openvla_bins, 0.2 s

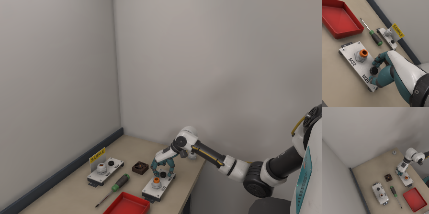R 11 304 1009, 0 93 38, -100 -3 8, 38, tips 15 20 124, 24 73 125, 6 73 125, -10 40 66, -21 39 59. Base. Camera 693, 1 -93 -37

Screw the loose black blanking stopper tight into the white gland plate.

128 128 128 128 54 99 102 128 128 128 128 128 128 128 128 128 128 128 128 128 128 128 128 128 128
